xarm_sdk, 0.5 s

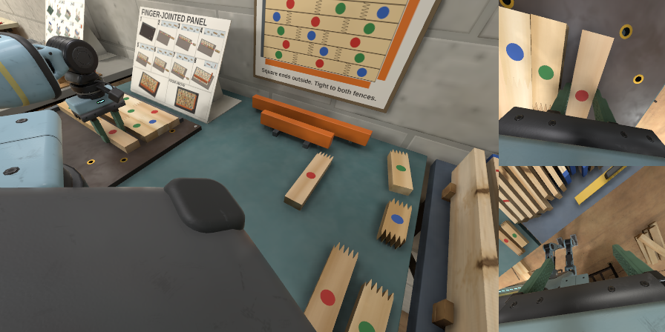R 305 -306 1158, 0 0 -100, 0 -100 0, 110. L 133 706 880, -1 0 -100, -93 -37 0, 39. Base. Head 57 44. Camera 182 69 1242, 39 61 -69, 84 -54 0
right.set_servo_cartesian([305.5, -305.8, 1157.8, -180.0, 0.0, 0.0])
right.set_gripper_position(850)
left.set_servo_cartesian([132.8, 705.8, 880.3, 179.7, 0.3, -68.6])
left.set_gripper_position(303)
base.move(0.0, 0.0, 0.0)
head.move(57.2, 43.8)

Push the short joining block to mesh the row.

right.set_servo_cartesian([305.4, -305.6, 1157.9, -180.0, 0.0, 0.0])
left.set_servo_cartesian([131.3, 706.9, 886.2, 179.8, 1.0, -68.0])
left.set_gripper_position(450)
base.move(0.0, -0.1, 0.0)
